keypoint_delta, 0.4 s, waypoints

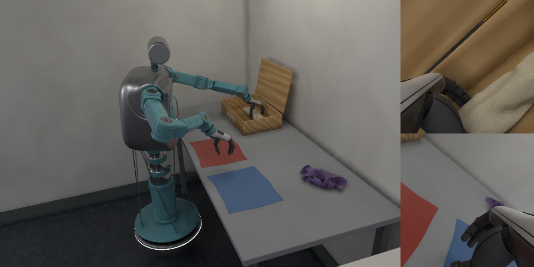R 52 850 1483, 0 100 0, 100 0 1, 36, tips 15 21 124, 21 72 126, 4 72 126. L 320 939 2127, 2 100 0, -93 2 -36, 68, tips 15 -5 125, 21 -89 125, 4 -88 125. Base. Camera 963, -4 44 90, 100 8 0

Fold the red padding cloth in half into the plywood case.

Rt500500500i500500500m500500500 L502499500496500499504500502t500500500i500499500m500500500
